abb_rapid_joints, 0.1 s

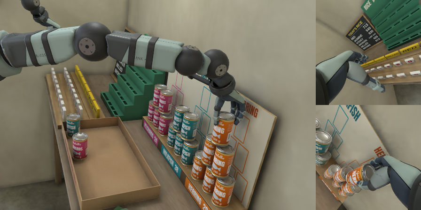R joints 133 55 -34 33 -32 -47 -13, 467 -720 300, -1 0 -100, 94 -34 0, 46, tips 14 11 105, 18 70 105, 3 69 105, -11 64 103. L joints 144 29 42 110 48 -2 -15, 539 176 307, 0 0 -100, -100 0 0, 81, tips 13 10 103, 18 -89 104, 3 -89 105, -11 -90 102. Torso joints 778. Base. Camera -260 -990 669, 75 52 -42, 61 -79 11
T_ROB_R: MoveAbsJ [132.8,55.2,-34.2,32.8,-31.7,-46.6,-13.3], vmax, fine, tool0;
T_ROB_R: g_MoveTo 45.7;
T_ROB_R: Set_thumb [13.6,11.5,104.6];
T_ROB_R: Set_index [17.8,70.0,105.3];
T_ROB_R: Set_middle [3.2,69.5,105.1];
T_ROB_R: Set_ring [-10.6,63.7,102.5];
T_ROB_L: MoveAbsJ [144.1,29.2,41.5,110.0,47.8,-1.6,-15.1], vmax, fine, tool0;
T_ROB_L: g_MoveTo 80.6;
T_ROB_L: Set_thumb [12.6,10.3,103.3];
T_ROB_L: Set_index [17.7,-89.0,104.3];
T_ROB_L: Set_middle [3.4,-89.5,105.3];
T_ROB_L: Set_ring [-10.6,-90.1,102.1];
Set_torso [778.2];
Set_base [0.0,0.0,0.0];

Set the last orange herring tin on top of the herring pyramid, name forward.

T_ROB_R: MoveAbsJ [132.4,55.4,-34.0,32.8,-31.6,-46.3,-13.5], vmax, fine, tool0;
T_ROB_R: g_MoveTo 30.9;
T_ROB_R: Set_thumb [14.3,34.3,100.0];
T_ROB_R: Set_index [16.7,56.1,103.5];
T_ROB_R: Set_middle [4.1,59.8,102.9];
T_ROB_R: Set_ring [-10.6,63.5,102.5];
Set_base [0.1,0.1,0.0];
